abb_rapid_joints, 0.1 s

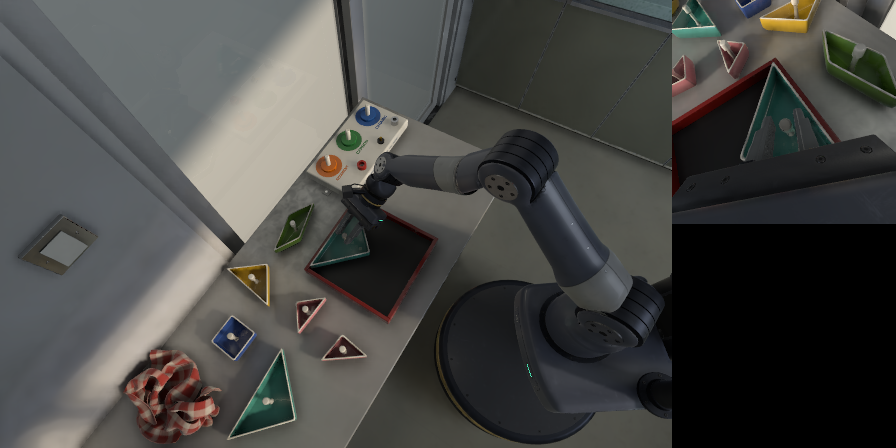R joints 43 56 72 58 57 66, 579 -274 63, 60 41 -69, 57 -82 1, 27. Torso joints 483. Base. Camera 515 139 1006, 8 -43 -90, -99 5 -11
MoveAbsJ [43.5,55.7,72.4,58.1,57.0,65.6], vmax, fine, tool0;
g_MoveTo 26.9;
Set_torso [482.9];
Set_base [0.0,0.0,0.0];

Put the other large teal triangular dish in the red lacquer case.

MoveAbsJ [43.0,53.8,73.2,58.1,57.0,67.8], vmax, fine, tool0;
g_MoveTo 37.8;
Set_base [-0.2,-0.2,0.0];
